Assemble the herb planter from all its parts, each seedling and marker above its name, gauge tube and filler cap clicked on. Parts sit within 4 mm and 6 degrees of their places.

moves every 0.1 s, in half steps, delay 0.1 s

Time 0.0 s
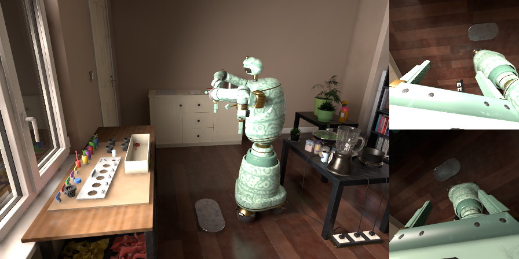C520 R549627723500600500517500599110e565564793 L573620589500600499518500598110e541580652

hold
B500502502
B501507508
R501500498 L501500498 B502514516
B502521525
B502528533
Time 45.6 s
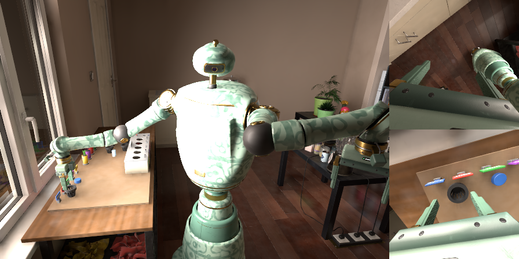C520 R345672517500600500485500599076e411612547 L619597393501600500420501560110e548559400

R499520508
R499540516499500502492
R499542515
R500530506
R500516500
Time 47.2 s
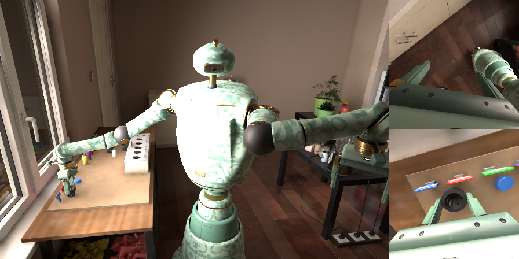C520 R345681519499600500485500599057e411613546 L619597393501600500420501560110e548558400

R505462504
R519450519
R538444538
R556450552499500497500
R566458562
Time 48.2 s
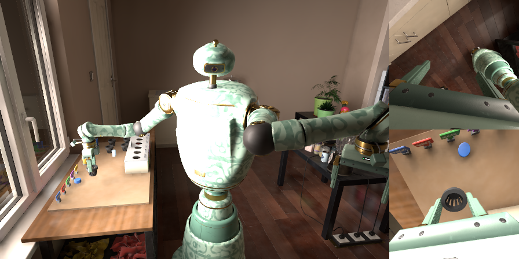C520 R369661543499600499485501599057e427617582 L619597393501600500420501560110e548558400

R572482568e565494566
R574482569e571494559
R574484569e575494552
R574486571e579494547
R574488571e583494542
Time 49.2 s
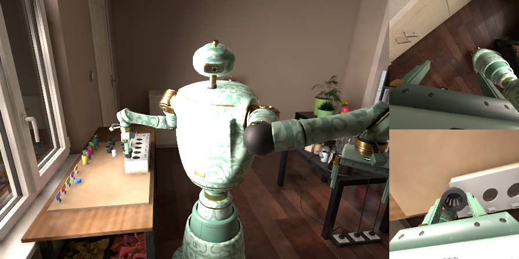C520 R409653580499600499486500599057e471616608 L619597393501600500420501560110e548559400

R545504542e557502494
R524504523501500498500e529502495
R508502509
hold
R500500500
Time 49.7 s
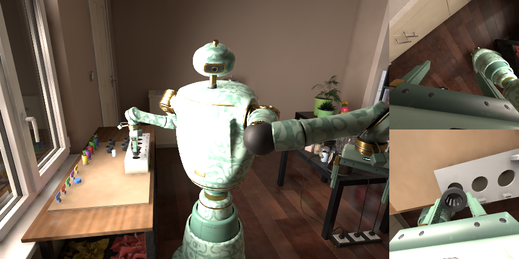C520 R416653588500600500486500599057e483617607 L619597393501600500420501560110e548559400

R502504501
R501522504
R500544506e511530472
R501550504e513528473
R502544501e511526472
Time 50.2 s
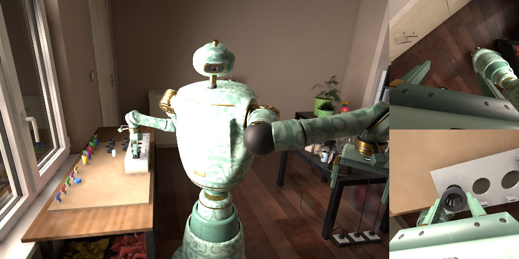C520 R416660589501600500486501599057e484620604 L619597393501600500420501560110e548558400

R500534500
R500526500502500501510
R500512500500500500509
hold
hold
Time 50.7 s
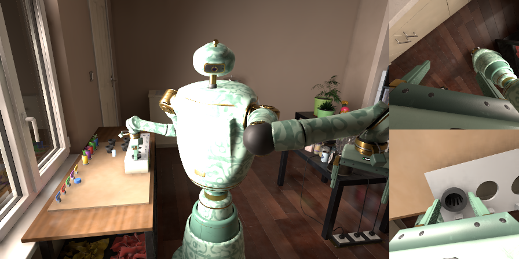C520 R416667589501600500486500599066e486625599 L619597393501600500420501560110e548558400

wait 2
R500480500
R494462498501502503500
R469458486501506504500
R439464469497510508500e434486520
R415482457499514510500e418506498
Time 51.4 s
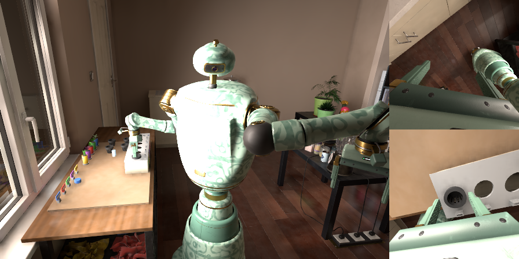C520 R414660587499600500488500599066e483621604 L619597393501600500420501560110e548558400

R404500452500518513497e415520478
R401510450500520513500e417526464
R402516453499518515500e423528453
R402520453501518515500e429528447
R401524450501518515495e430524443
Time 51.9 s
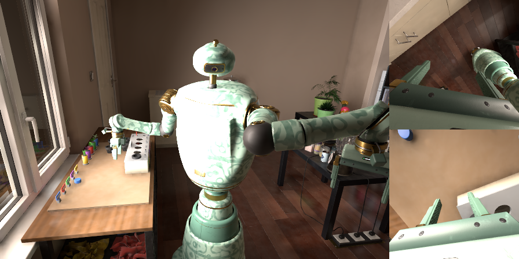C520 R388660575489599501504500600063e460625598 L619597393501600500420501560110e548558400

R404524453501518515500e434516444
R404526453501520515500e434510444
R404528453501518515500e434504444
R404530453504518514500
R406532454504518514500
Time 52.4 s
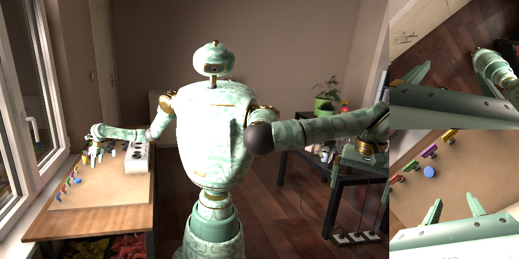C520 R362668561477597505522500598058e441628582 L619597393501600500420501560110e548559400

R409534457504518514500
R427532465504514514500
R449526475503510511500
R473516487
hold
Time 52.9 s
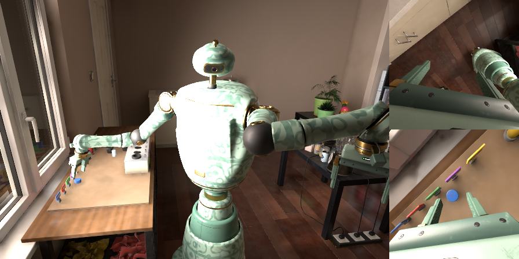C520 R340676551469594513537500593058e426625568 L619597393501600500420501560110e548559400

hold
hold
hold
R503522499
R505542497500502500494
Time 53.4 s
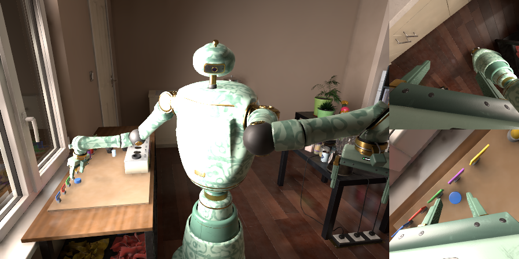C520 R339677550468594513537500593058e426625567 L619597393501600500420501560110e548559400

R503542499
R501530498
R502516501
hold
hold
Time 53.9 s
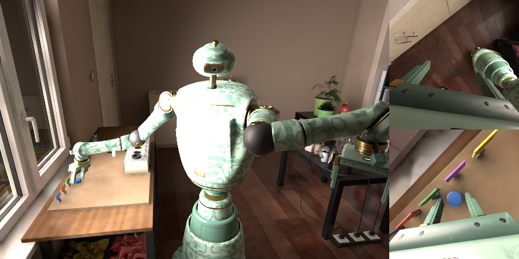C520 R340686550468594513538500593052e426626565 L619597393501600500420501560110e548559400

R501498498500500500473
hold
hold
hold
hold
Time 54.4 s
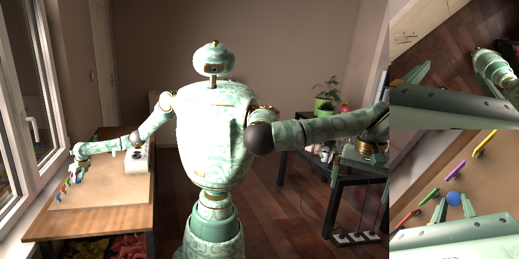C520 R340686550468594513538500593033e426626565 L619597393501600500420501560110e548559400

hold
R499482502
R503464505
R516450528
R529446554501502498500
R539448574499504497500
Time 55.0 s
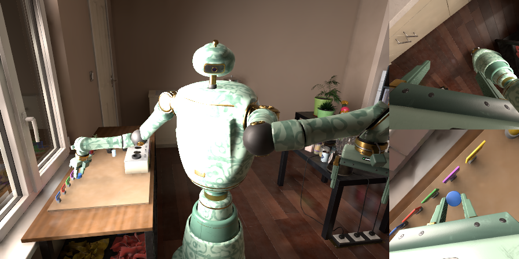C520 R342677554468594513538500593033e428626569 L619597393501600500420501560110e548559400

R546456585501506498500
R550464590500506500500
R550468592500506500500
R548470592
R550472592501506498500
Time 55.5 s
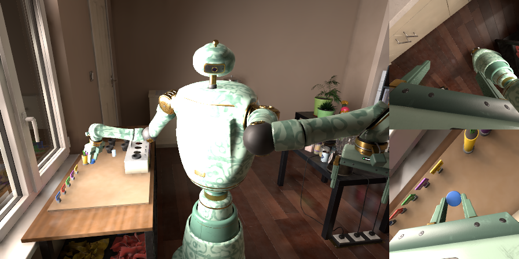C520 R354666577468594514542501591033e440627584 L619597393501600500420501560110e548559400

R551474595501506498500
R551476595501506498500
R549476594500506500500
R549478594500506500500
R551480595
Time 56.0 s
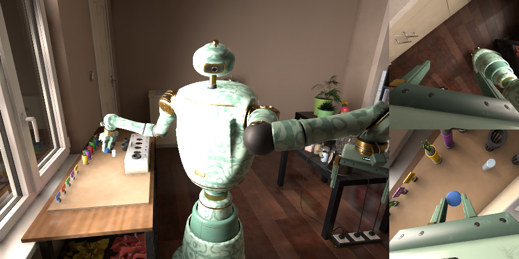C520 R367660603470594515546501589033e453625595 L619597393501600500420501560110e548558400

R551482595503506499500
R550482592
R550482592500506500500
R551484595500506500500
R551486595500506500500
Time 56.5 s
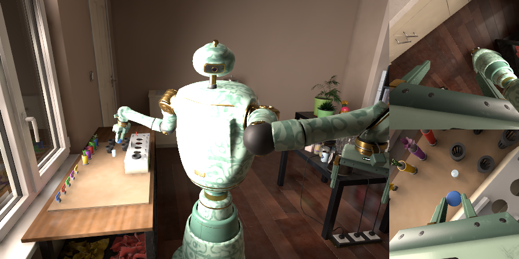C520 R381655629471594517551500586033e464621603 L619597393501600500420501560110e548558400

R549486594502506501500
R551488595502506501500
R551492595
R550494592500504500500
R550496592500506500500
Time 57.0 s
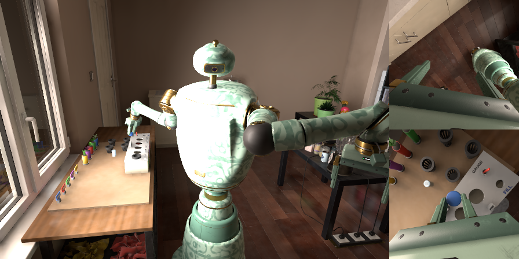C520 R395652655471594518554501584033e471615609 L619597393501600500420501560110e548558400

R551500595503506499500e497476516
R551510595503506499500
R546520589502506501500
R535530566502506501500
R520536540
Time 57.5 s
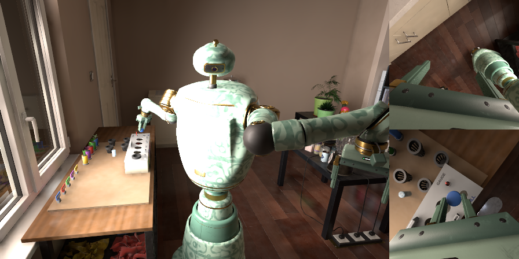C520 R408654680472594519559501581033e470608613 L619597393501600500420501560110e548558400

R511526518
hold
hold
R500500500
hold
hold
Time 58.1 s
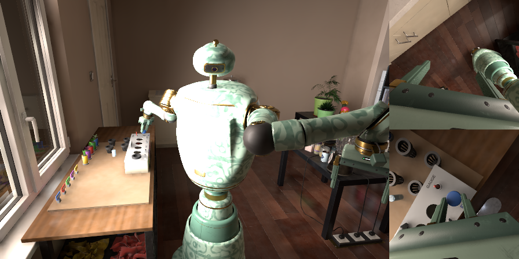C520 R410659683472594520559500580033e468606614 L619597393501600500420501560110e548558400

R502506501506500506500
R504512499512500515500
R506516500515500520500
R506516500513500517500
R503514499509500511500
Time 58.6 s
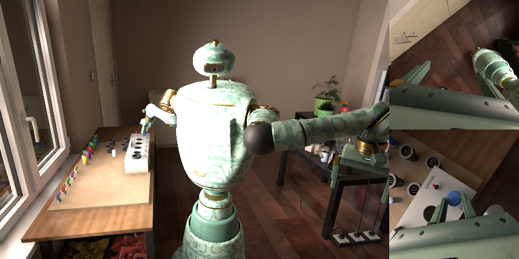C520 R411661683463589528560500580033e474612611 L619597393501600500420501560110e548558400

R500510500
R503506499
R505502497
R506500496
R505500497498500499500
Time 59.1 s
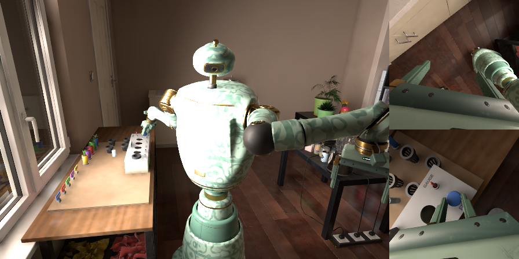C520 R411663683460586530559499580033e477615609 L619597393501600500420501560110e548558400

R502502501496500494500
R497504501493500489500
R495504503487500483500
R494504504484500478500
R495502503490500486500
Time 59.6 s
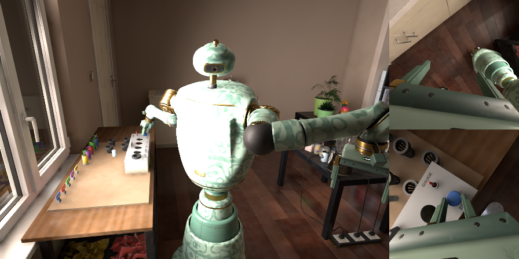C520 R411664683469592523559500580033e473612611 L619597393501600500420501560110e548558400

R497500501
hold
R499500502500500500500
hold
hold
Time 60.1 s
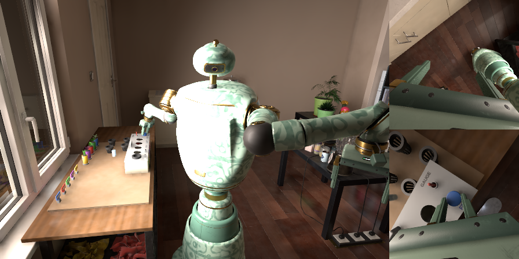C520 R411664683473594520559500580033e468608613 L619597393501600500420501560110e548558400

R500508500
R500514500
R500520500
R500524500
R500526500
R500528500
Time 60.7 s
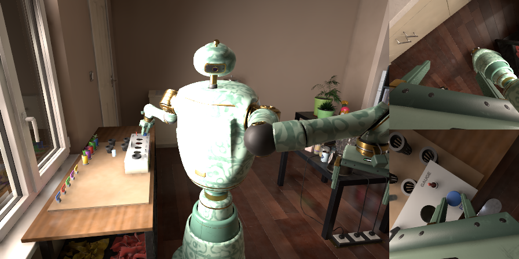C520 R411664683472593522559499581033e467608613 L619597393501600500420500560110e548559400

hold
hold
R499516502
R500506500
R498500499
R498494499
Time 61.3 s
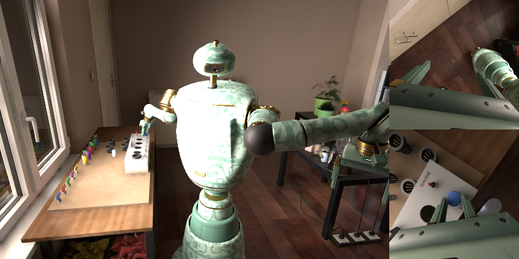C520 R411665683472594521559499580033e468608613 L619597393501600500420501560110e548559400

hold
hold
hold
R498500499
R498502499499500502519
hold
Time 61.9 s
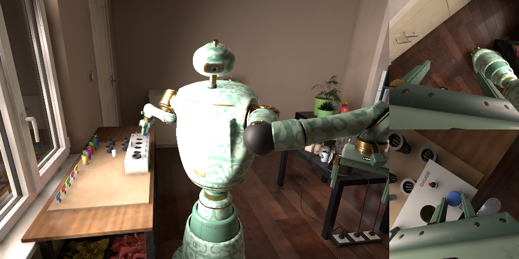C520 R411664683473594521559499580033e468608613 L619597393501600500420501560110e548558400

hold
R502500501
hold
hold
hold
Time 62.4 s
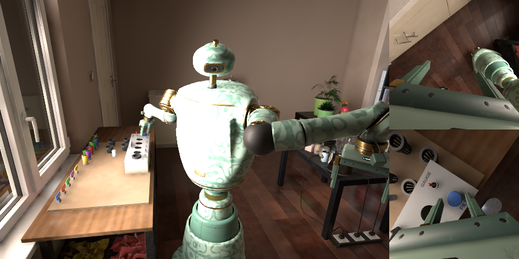C520 R411665683472594521559500580052e468608613 L619597393501600500420501560110e548558400

R500478500
R497458495
R485456468500496500500e516512495
R470462439500492500500
R457476419501490503500
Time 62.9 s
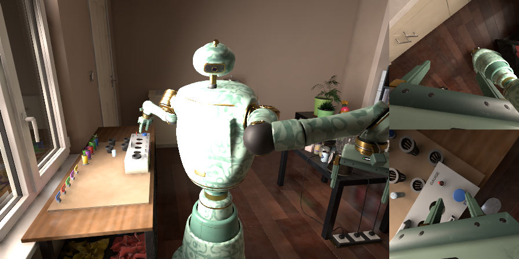C520 R409657678472594521558499582052e470608613 L619597393501600500420501560110e548558400

R453488407501488503500
R452496402499486502500
R450498401499486502500e502532475
R450502401499486504500e496532475
R450504401499486504500e493528477
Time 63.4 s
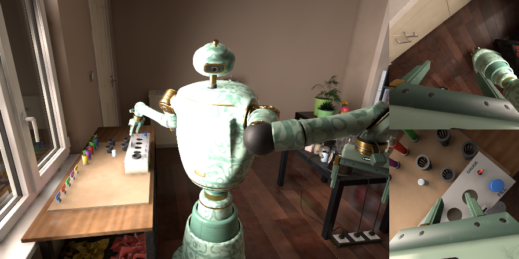C520 R396654653468593519548499588052e474617607 L619597393501600500420501560110e548559400

R450504401499486502500e490522480
R450504401499486502504e485520480
R450506401499486504500e482520479
R450506401501486504500e478520478
R452506402501486503500e473518479
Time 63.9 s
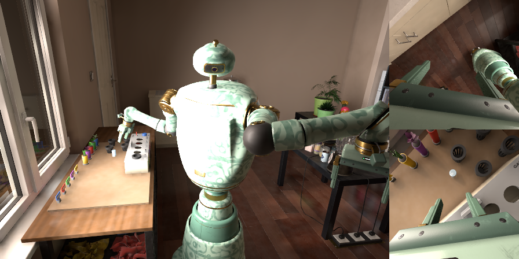C520 R383655626463592515537500593056e471624601 L619597393501600500420501560110e548558400

R452508402499486502504
R452508404499486504500
R452508404499486504500
R452510402499486502500
R454510405501486503504
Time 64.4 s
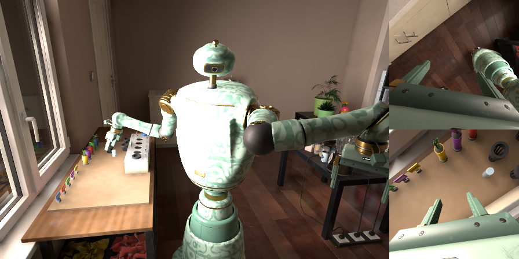C520 R370658599459591510524500597060e463628595 L619597393501600500420501560110e548559400

R454510405501486504500e458512467
R454510405499486504500
R454512405499486504500
R454512405499486504500
R454512405499486502500
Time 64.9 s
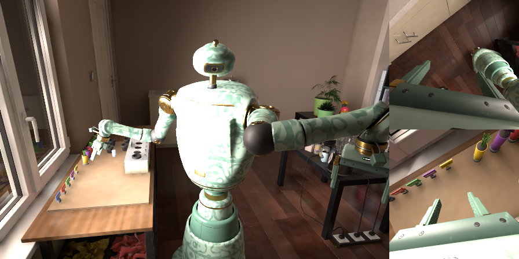C520 R357661572455589506511499599064e451630587 L619597393501600500420501560110e548559400

R454514405499486502500
R454516405499486504500
R454516405499486504500
R456518405499486504500
R455518407499486504500
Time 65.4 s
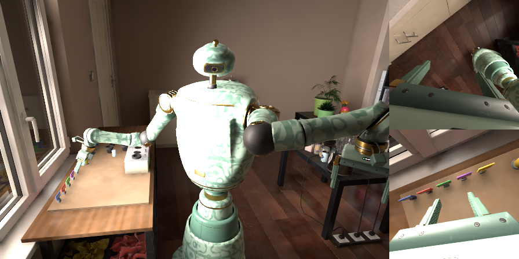C520 R344665546453588500499500600064e437630575 L619597393501600500420501560110e548559400

R455524407499486504500
R456528410499486504500
R465530427499488504500
R478528451499492502500
R491518476
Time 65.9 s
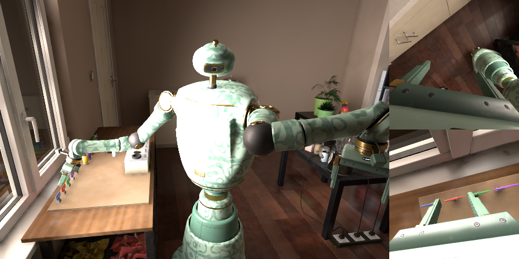C520 R334673523451587494487500599064e426627560 L619597393501600500420501560110e548559400

R498506493
hold
hold
hold
R502520507499498502497
R502538513499496502494
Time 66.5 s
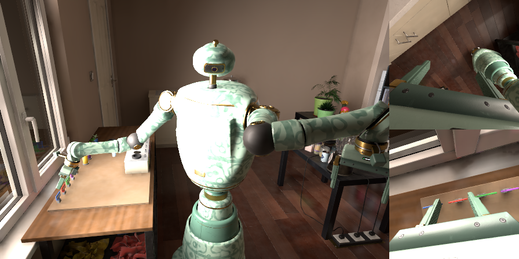C520 R333675521451587493486500599064e425627557 L619597393501600500420501560110e548558400

R501538511
R499530504
R500516500
hold
hold
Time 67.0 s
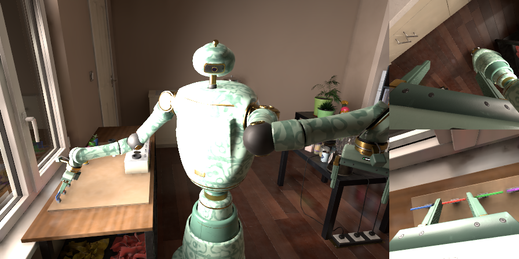C520 R333683523451587492484500599058e425627557 L619597393501600500420501560110e548558400

R502500501499500502486
hold
R500498500
hold
hold
R500500500500500500495
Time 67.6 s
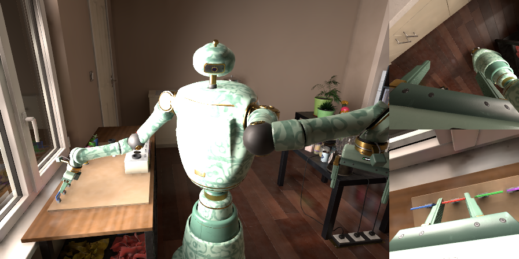C520 R333683523450586492484500599049e426627558 L619597393501600500420501560110e548558400

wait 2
R500490500
R499480502
R499470502
R503464505
R514450521
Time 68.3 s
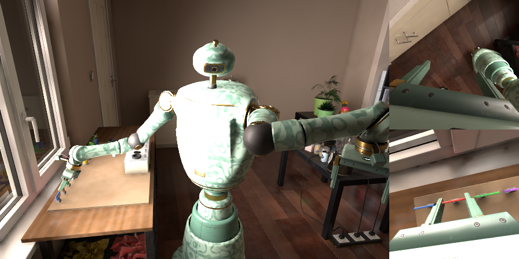C520 R333679523450586492484500599049e426627558 L619597393501600500420501560110e548559400

R527436545
R541440566
R549454581501500498500
R553464587
R555468590
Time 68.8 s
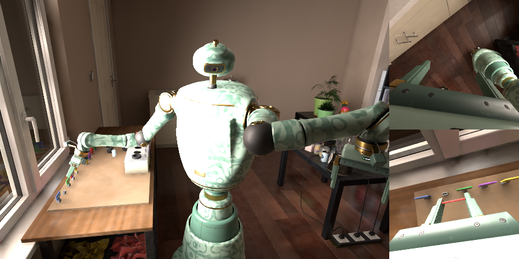C520 R341665537450586492484500599049e433628573 L619597393501600500420501560110e548558400

R555472590
R554476592
R555480594
R556480592e566496543
R557482595e568496537
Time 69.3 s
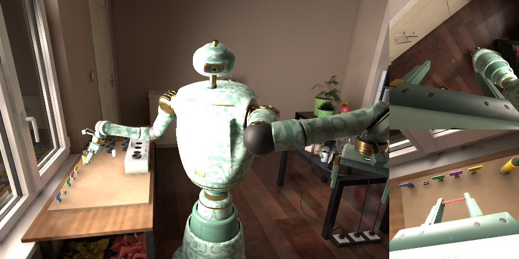C520 R356657561450586492484500599049e449627590 L619597393501600500420501560110e548558400

R557484595
R557486595
R556488592
R557488595
R557488595501502498500e559486519
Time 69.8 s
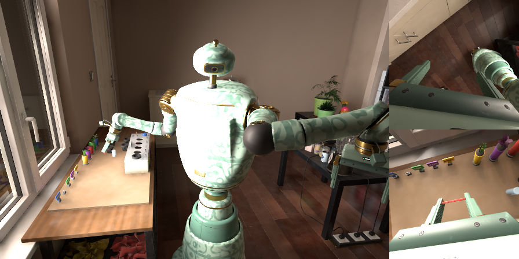C520 R371653587450586492484500599049e467624600 L619597393501600500420501560110e548558400

R556490592e554486514
R554492592e551484513
R555492594e548482514
R555492594e542482512
R556492592e537480510
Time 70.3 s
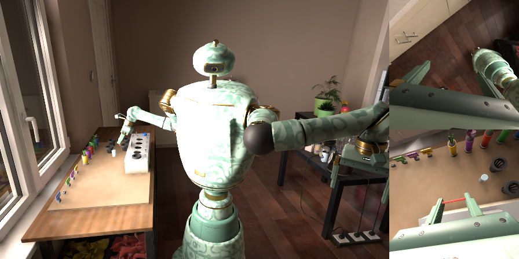C520 R386650613451587492485500599049e482620605 L619597393501600500420501560110e548559400

R556494592e533480509
R555496594e527482509
R557498595e520482511
R556500592e513482511
R558502593e506480513
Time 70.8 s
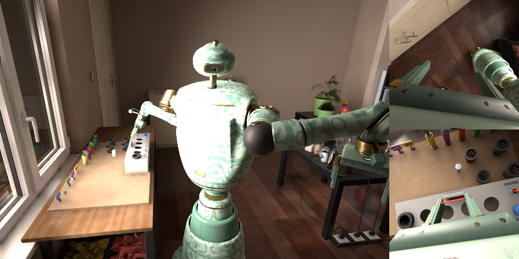C520 R401649638451587492485500599049e490614608 L619597393501600500420501560110e548559400

R556506592500502500500e500480513
R553510589e491480516
R542518571
R530522550
R515516526
